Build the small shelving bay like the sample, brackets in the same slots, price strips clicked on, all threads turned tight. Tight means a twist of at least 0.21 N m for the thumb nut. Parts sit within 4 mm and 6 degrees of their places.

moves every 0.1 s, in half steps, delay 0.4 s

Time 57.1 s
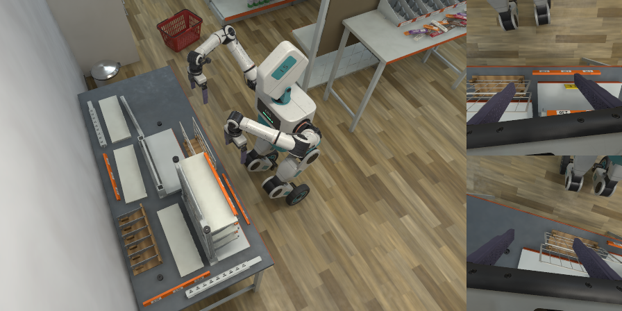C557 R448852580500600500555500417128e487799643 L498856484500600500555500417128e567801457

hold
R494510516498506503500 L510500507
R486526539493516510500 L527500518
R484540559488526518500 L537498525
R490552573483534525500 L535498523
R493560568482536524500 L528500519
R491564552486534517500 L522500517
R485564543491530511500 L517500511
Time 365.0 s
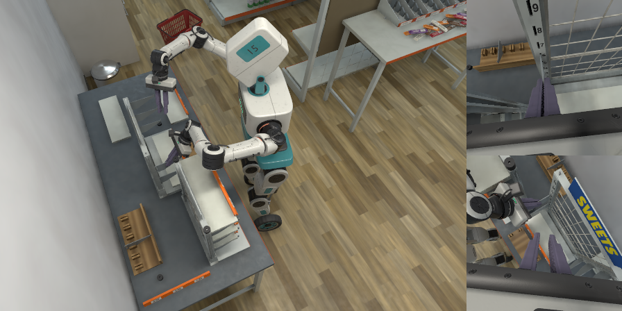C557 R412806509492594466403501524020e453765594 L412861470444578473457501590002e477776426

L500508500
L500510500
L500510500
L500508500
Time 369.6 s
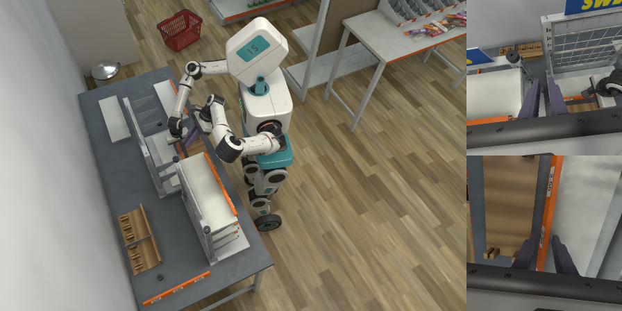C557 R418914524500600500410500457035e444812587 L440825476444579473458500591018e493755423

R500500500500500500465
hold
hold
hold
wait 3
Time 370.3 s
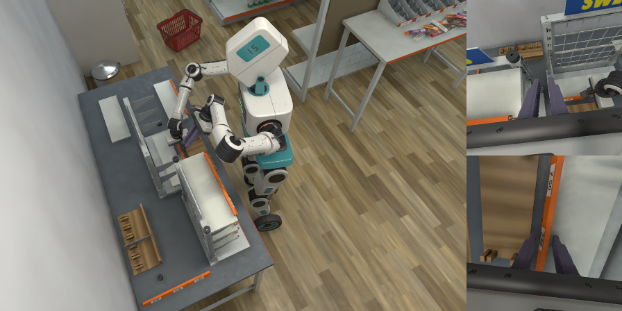C557 R418916524500600500410499457035e444814586 L440825476444579473458500591018e493755423

hold
R500480500e498480503
R503460502500500500500
R511450509
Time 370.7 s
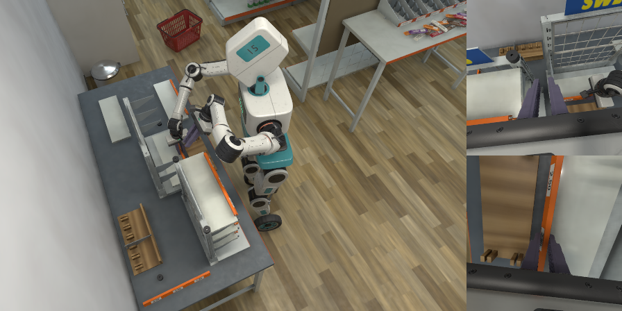C557 R418916524500600500410500457016e444814586 L440825476444579473458500591018e493755423

R532454521498500499500
R552456537499500497500
R568456553501500496500
R570448557502500494500
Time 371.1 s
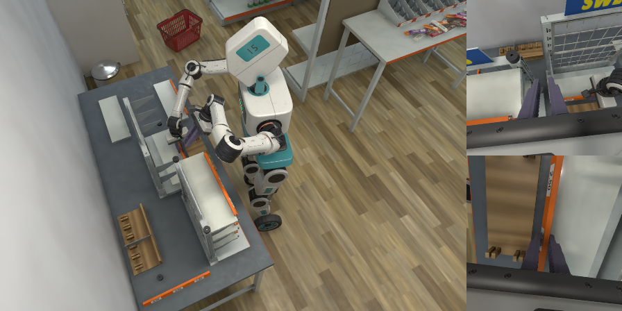C557 R419911525501600500410501457016e444811587 L440825476444579473457500591018e493755423

R563436550502500494500
R553422533
R542410513502500497500e512450525
R526410493e507446500
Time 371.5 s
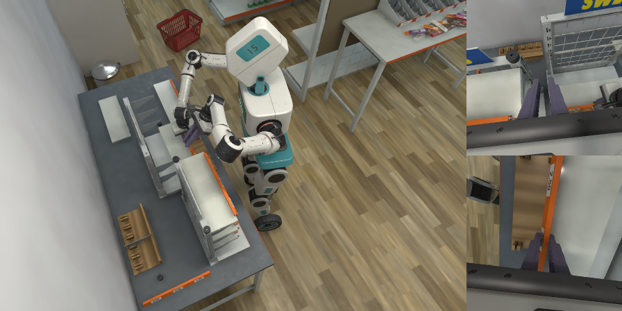C557 R431901534503600500410503457016e444803598 L440825476444579473458500591018e493755423

R510422478503500499500e501456484
R491442470
R474462470
R468482476
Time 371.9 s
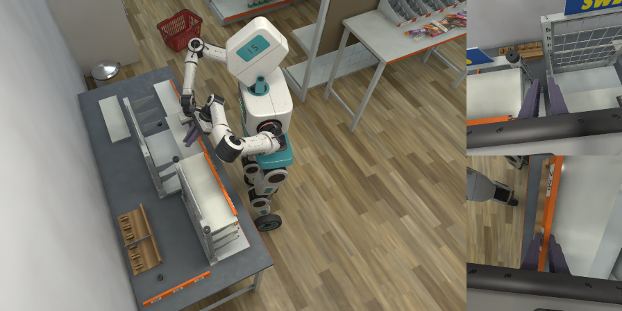C557 R442884540506600502410507457016e448794609 L440825476444579473458500591018e493755423

R469492482
R471496485
R471498485
R471498485
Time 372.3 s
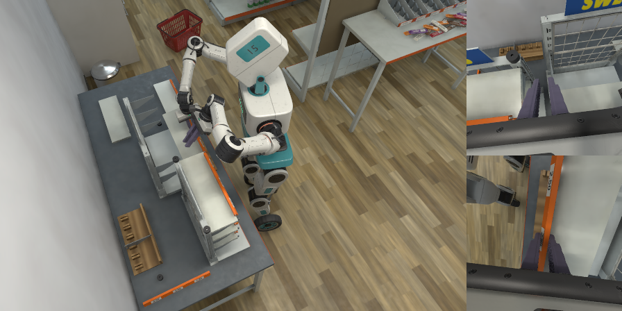C557 R439874535507600503410508457016e447787604 L440825476444578473457500591018e493755423

R470496487
R472496488
R473498487
R473498487
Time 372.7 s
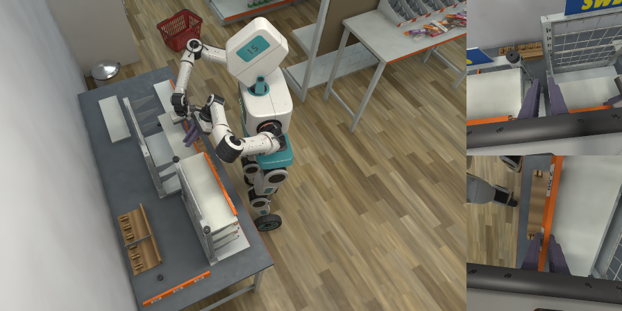C557 R433873531507600503410508457016e446788600 L440825476444579473458500591018e493755423

R473496487
R473496487
R473496487
R472496488
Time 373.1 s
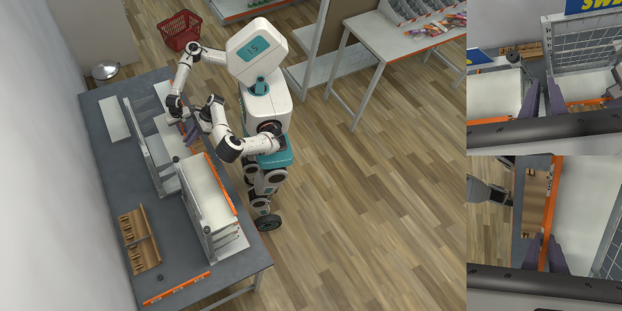C557 R426873528507600503410508457016e445789596 L440825476444579473458500591018e493755423

R473498487
R473498487
R473496487
R473496487499502504500
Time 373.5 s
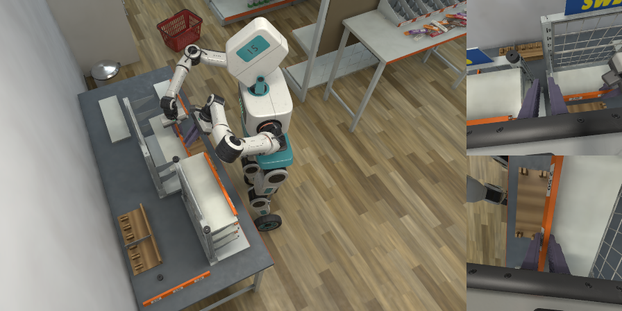C557 R420873526507600503410508457016e444790592 L440825476444579473458500591018e493755423

R473496487
R473496487
R476498489
R486498493
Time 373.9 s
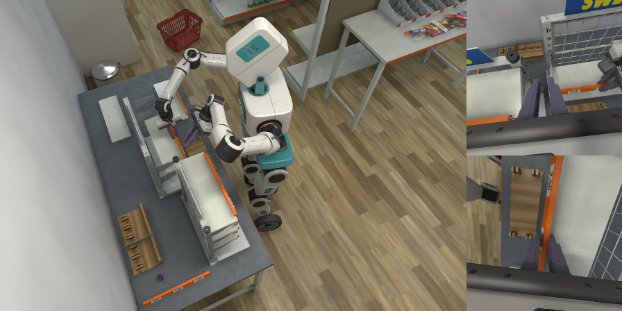C557 R414873523507600503410508457016e443792587 L440825476444579473458500591018e493755423

hold
R500496500
hold
hold
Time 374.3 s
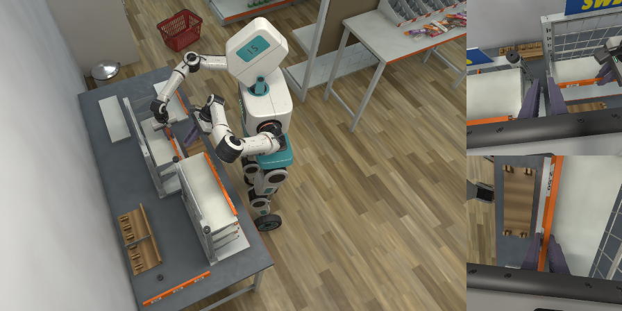C557 R409873520506600503410507458016e443793582 L440825476444579473458500591018e493755423

hold
R498496499
R496496499
hold
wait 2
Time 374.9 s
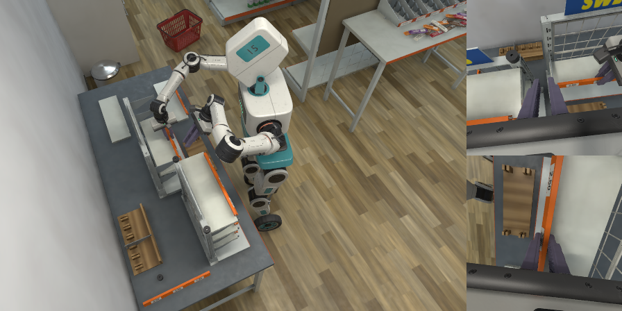C557 R409873520506600503410507458016e443793582 L440825476444579473458500591018e493755423

R499500497500500500500
R497502498
R495504497498498499500
R493506496498498499500
R495506497500500500500
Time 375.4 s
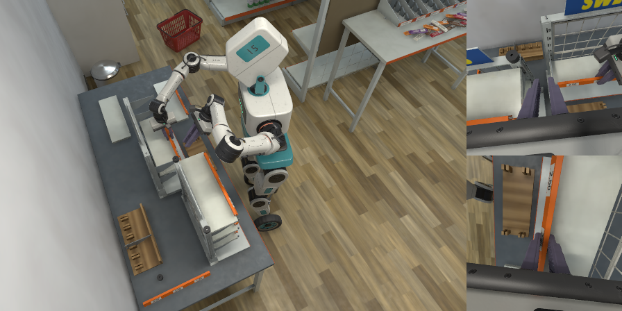C557 R409873520506600503410507458016e443793581 L440825476444579473458500591018e493755423

R495506497500500500500
R494508498
R497508498
R498506499
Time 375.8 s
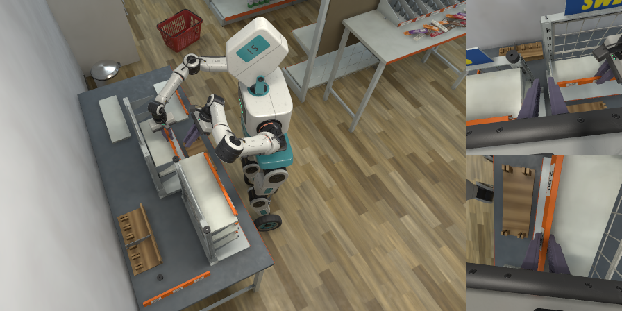C557 R408875520508600503410509457016e443795579 L440825476444579473458500591018e493755423

R498506499
R498508499
R498508499
R500506500498500503500
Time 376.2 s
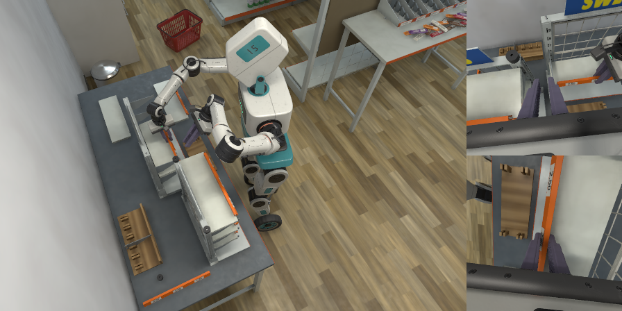C557 R407877519509600504410510457016e443797578 L440825476444579473458500591018e493755423

R500504500498500506500
R500504500498500506500
R500502500
R500502500498500503500
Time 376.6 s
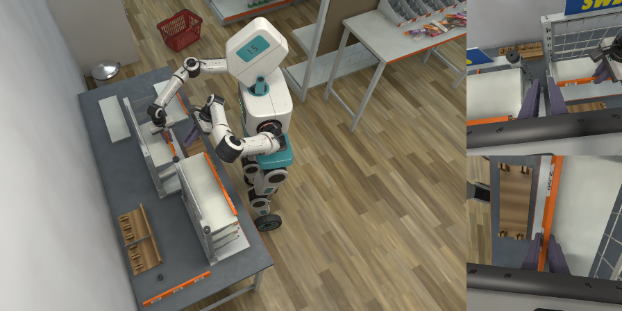C557 R407879519509600503410509457016e443798577 L440825476444579473458500591018e493755423

R500502500497500505500
R500502500497500505500
R498504499497500505500
R498506499
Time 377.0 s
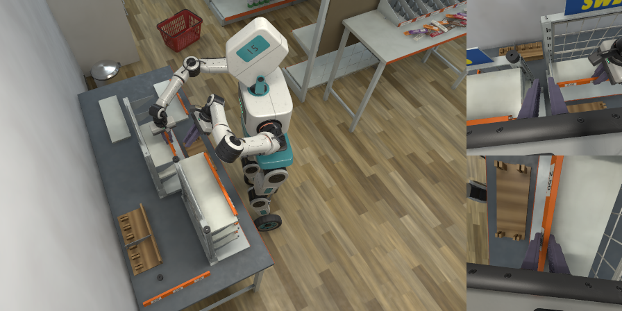C557 R407881519506600503410507457016e443798579 L440825476444579473458500591018e493755423

R498508499
R500504500497500501500
Re500494500
hold
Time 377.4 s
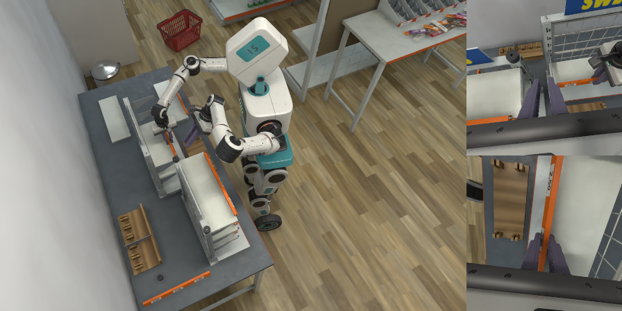C557 R407882519503600501410503457016e443798581 L440825476444579473458500591018e493755423

hold
R500502500500500500514
hold
hold
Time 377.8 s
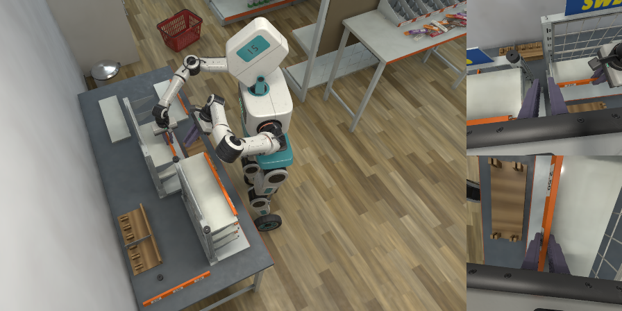C557 R407883519502600500410502457016e443798582 L440825476444579473458500591018e493755423

hold
hold
R500502500
hold
hold
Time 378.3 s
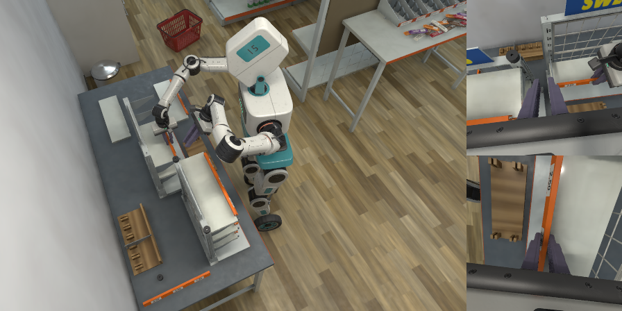C557 R407883519502600501410502457016e443798581 L440825476444578473458500591018e493755423

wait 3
R502502501
hold
hold
R502474501
R502450504500504500500
R504446515499518502500
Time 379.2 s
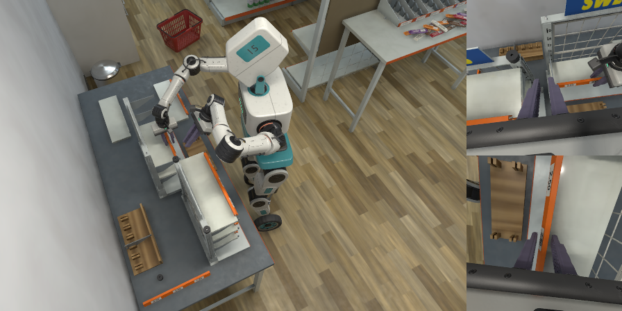C557 R407883519501600500410501457030e443798582 L440825476444579473458500591018e493755423

R512458532499532502500
R518474560496548502500
R522490582496558502500e517472593
R523502595496562502500
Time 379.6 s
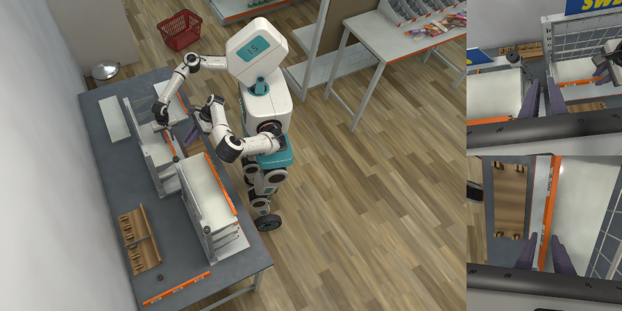C557 R407877520501600500408501460030e443795583 L440825476444579473458500591018e493755423

R519510597494564501503
R515516599496566499500
R511520602496564499500
R507524601496564499500
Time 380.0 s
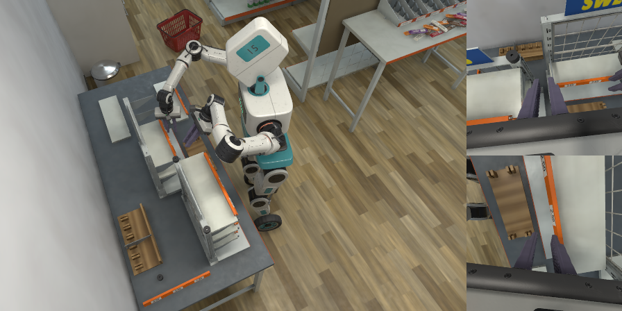C557 R411872534498600498400498497030e445789598 L440825476444579473458500591018e493755423

R503526599496564499500
R499528598495564497500e546510565
R497528597495564497500
R493528596497564498500
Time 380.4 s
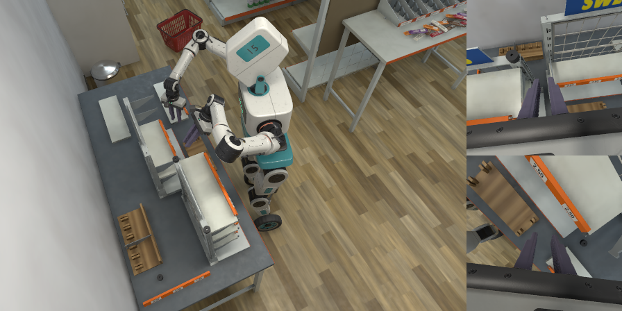C557 R414876556496600495411498545033e453788620 L440825476444579474458500591018e493755423

R491532595498562496500
R488532593498562496500
R487532590499564494500
R486532589499564494500
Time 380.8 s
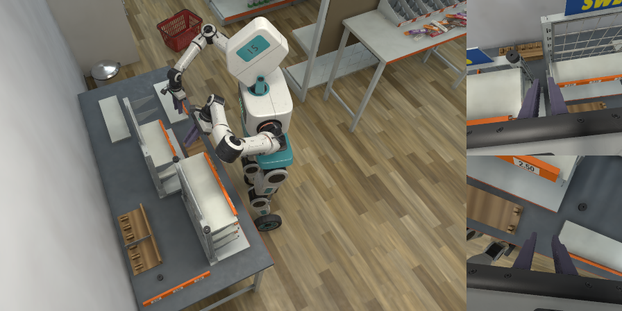C557 R414882578494600493443502582033e464791635 L440825476444579474458500591018e493755423

R484532588499564494500
R482534587501564496500e510506507
R482534584501562496500
R480534580501562496500
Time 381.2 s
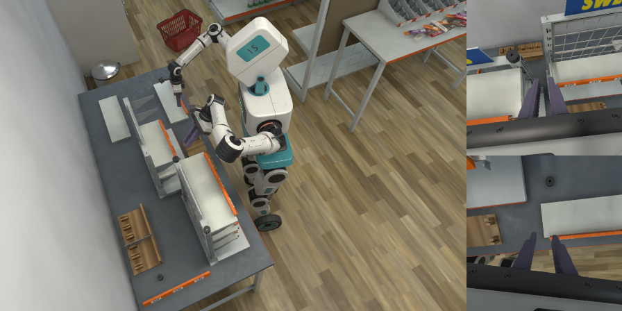C557 R411889598495600494488506599033e472796643 L440825476444579473458500591018e493755423

R481536581503564495500
R482538577503564495500
R484538574502562497500
R485536565504556498500
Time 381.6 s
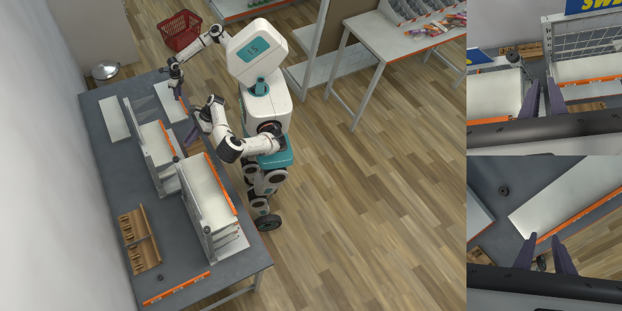C557 R408896618496600495536506593033e474798645 L440825476444578473458500591018e493756423

R488536554504550498500
R492532538504540498500
R496526524503528499500
R498516511
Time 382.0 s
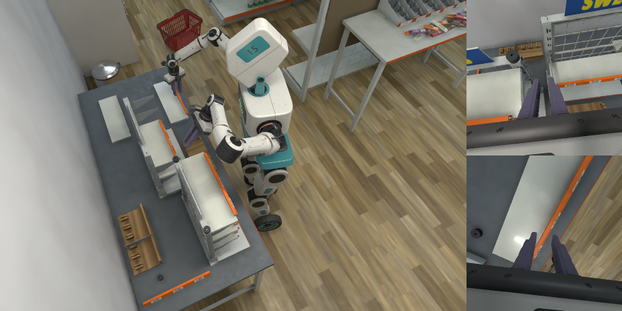C557 R404904633498600497572503569033e472802643 L440825476444578473458500591018e493756423

R499504504500504500500
R500500500
hold
R501504498
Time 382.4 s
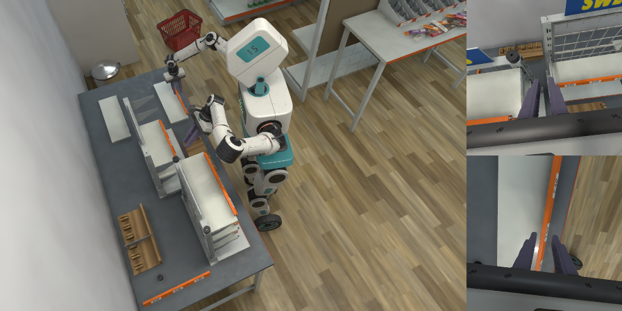C557 R403911642500600500590500543033e468807640 L440825476444579473458500591018e493756423

R501520498503498499500
R501536498
R499540497
R501538498
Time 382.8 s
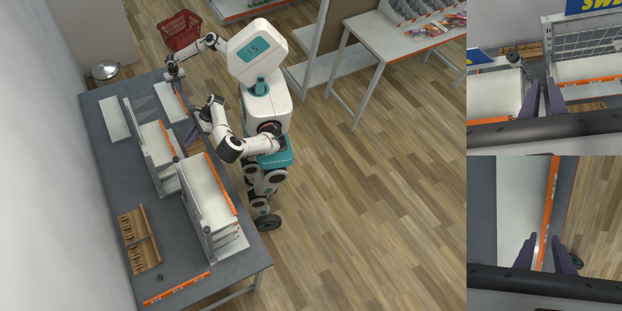C557 R402912642500600499591500542033e468807640 L440825476444579473458500591018e493756423

R500530500
R499520502
R500510500
R500504500
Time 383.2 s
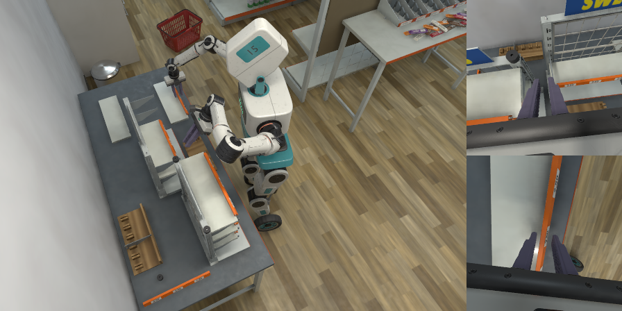C557 R403919641500600501590499543033e466811638 L440825476444579473458500591018e493756423

hold
R500500500500500500467
hold
hold
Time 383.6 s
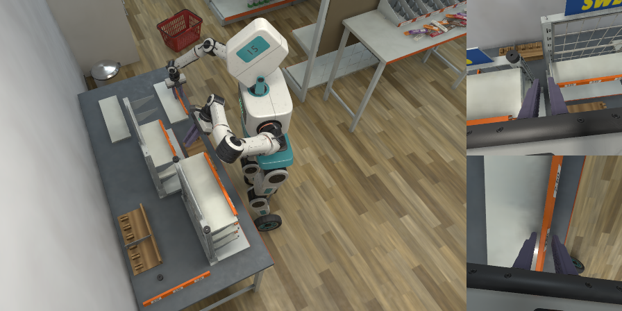C557 R403923642500600501590500543033e465814636 L440825476444579473458500591018e493756423

hold
hold
hold
hold
hold
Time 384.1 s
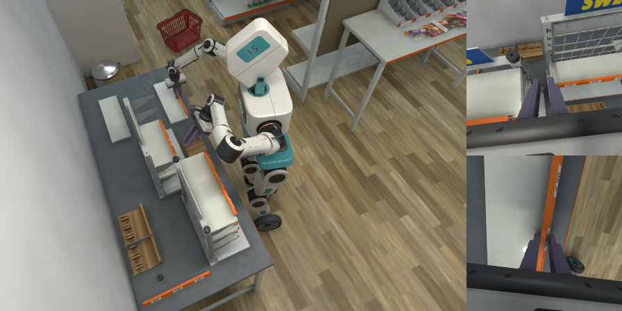C557 R403923641500600501590500543017e465814636 L440825476444579473458500591018e493756423

R501480498
R502458494500500500500e508464513
R507442476e516456523
R518438455e528462533
R526438436e534466535
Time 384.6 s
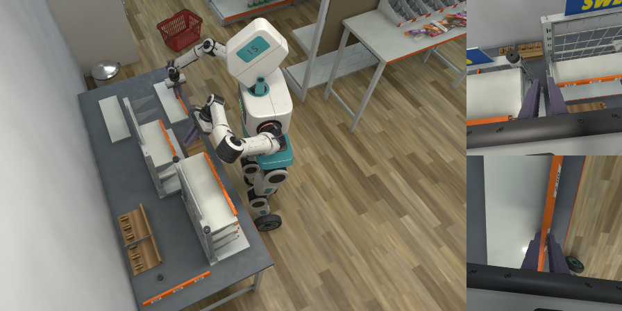C557 R403923641501600501590499543016e465814636 L440825476444579473458500591018e493756423

R529436421
R534438414
R533440411
R533442411
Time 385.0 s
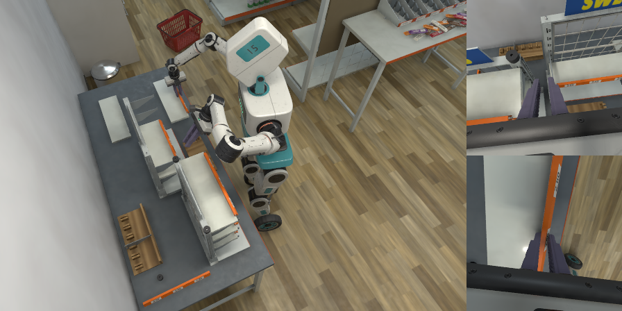C557 R405913636501600502590498543016e469806640 L440825476444579473458501591018e493755423

R533442411
R533444411498502499500
R533444411
R533442411e482476483
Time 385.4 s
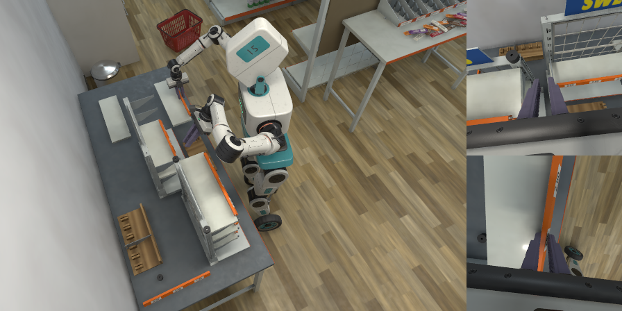C557 R412900619501600502590499543016e474800645 L440825476444579473458500591018e493755423

R533442411e478470478
R530442412498500499500e473472472
R530444412e471474468
R530442412498498499500e470470463
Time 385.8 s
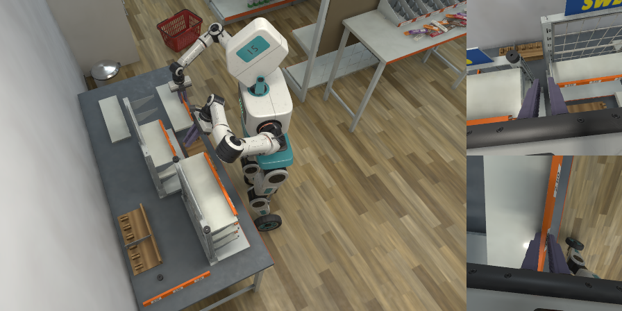C557 R419887599501600502591498541016e473796644 L440825476444579473457501591018e493755423

R530442412498498499500e469468457
R529442411499500497500e466468450
R529442411e466466443
R526442411498498499500e469464438
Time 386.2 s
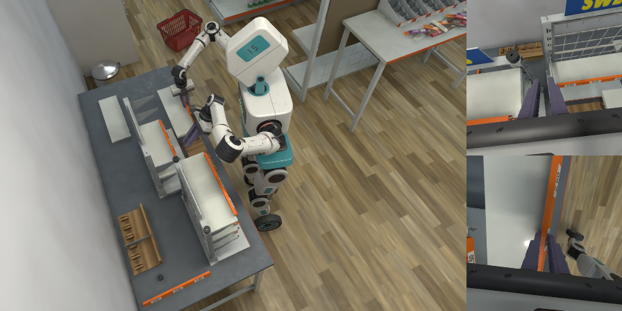C557 R426875580502600502591497541016e467789638 L440825476444579473457500591018e493755423

R526442411499498497500e473460433
R522444414e478456429
R519450419500500500500e482460430
R511458433500500500500e486474442
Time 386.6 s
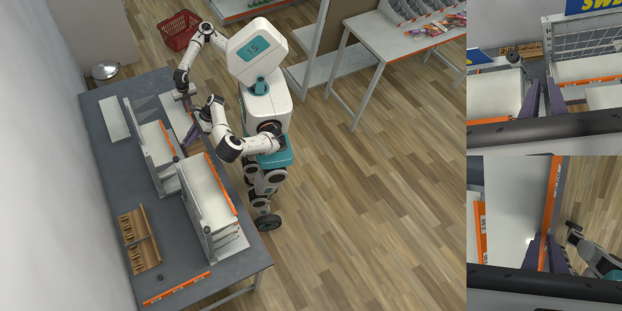C557 R433863560505600503591495541016e459782626 L440825476444579473457501591018e493755423

R503468449498498499500e490486454
R491482467498500499500e494492469
R481490478
R474494485
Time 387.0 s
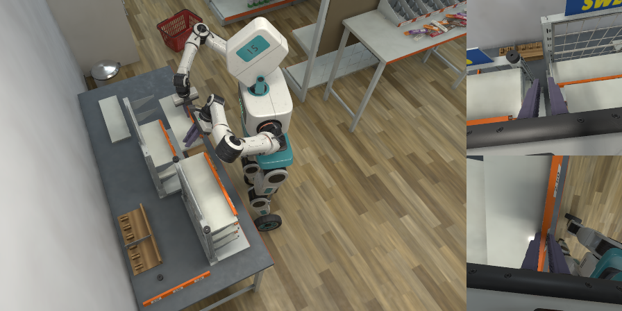C557 R438851541507600504590492542016e454773611 L440825476444578473457500590018e493755423

R471498485
R471498485
R473498487 L500500500
R472498488
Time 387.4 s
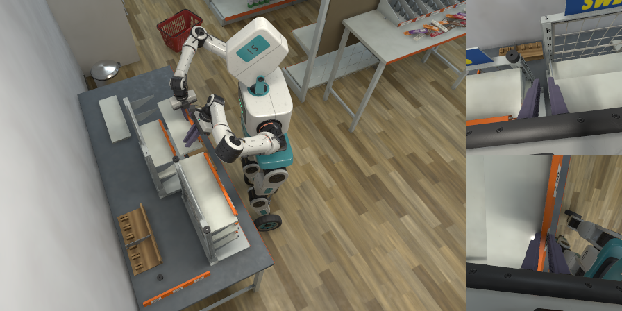C557 R437847533509600504590491542016e452771602 L440825476444579473458501591018e493755423

R472498488
R471498485
R471498485
R473496487
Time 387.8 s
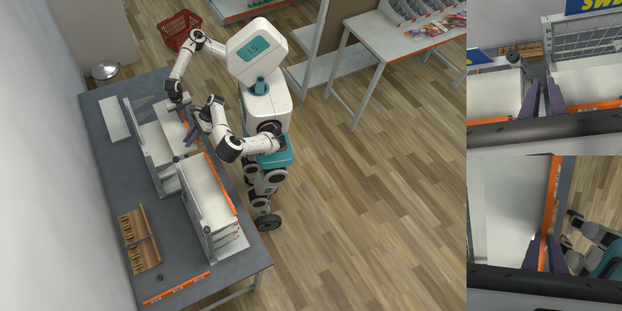C557 R431847530509600504590491542016e450772598 L440825476444579473458500591018e493755423

R472496488
R471496485
R471498485
R473498487
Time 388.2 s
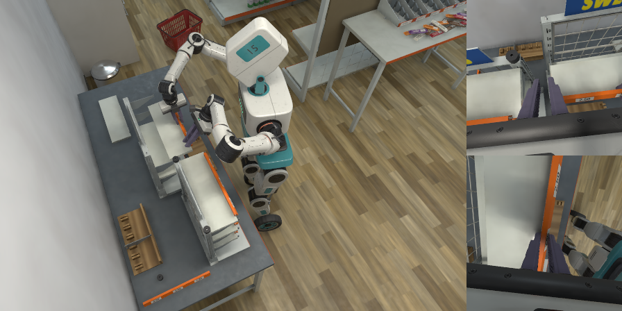C557 R424847527509600504590491542016e449774593 L440825476444579473457500591018e493755423

R473496487
R473496487
R473498487
R472498488
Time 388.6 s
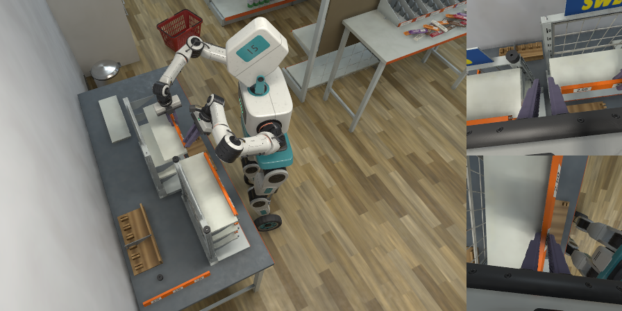C557 R418847524509600504590491542016e447775588 L440825476444579473458500591018e493755423

R475496488
R484496492
hold
hold
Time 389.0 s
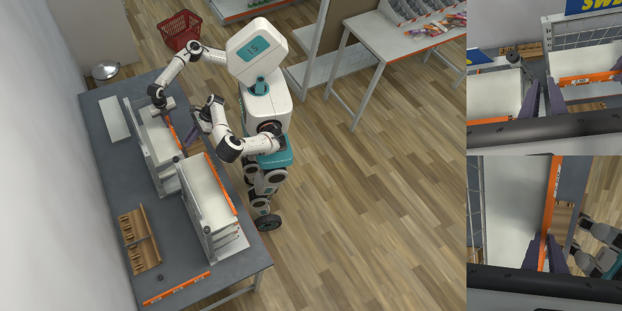C557 R412847521509600504590491542016e447777583 L440825476444579473458500591018e493755423

hold
hold
hold
hold
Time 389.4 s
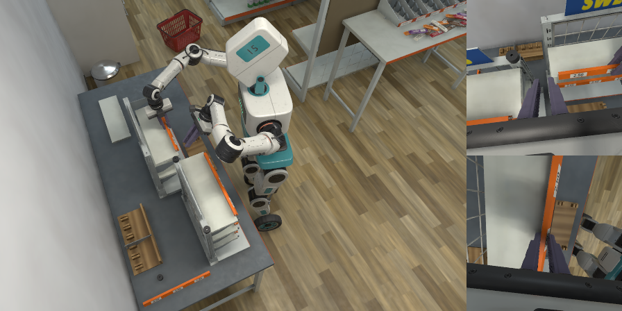C557 R409847520508600504590491542016e446778579 L440825476444579473458500591018e493755423

R500496500
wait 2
R498498499
R497502498
R495506497501498503500
R495508497
R495506497
R495506497
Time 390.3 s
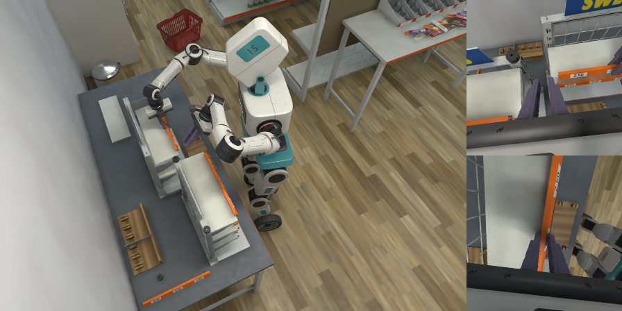C557 R409847520508600504590491542016e446778579 L440825476444579473458500591018e493755423

R495508497
R497508498
R497508501
R499508502
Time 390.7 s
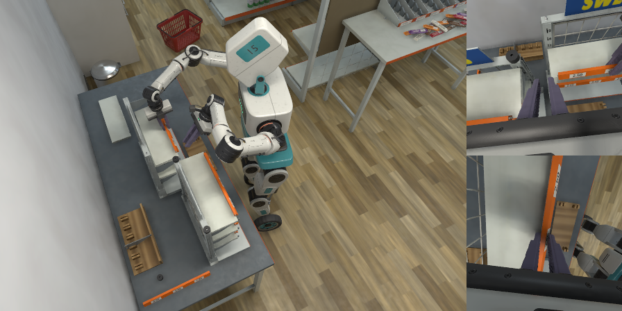C557 R408849519508600504590491543016e446779578 L440825476444579473458500591018e493755423

R500508500498500503500
R500506500
R500504500498500503500
R499502497498500506500
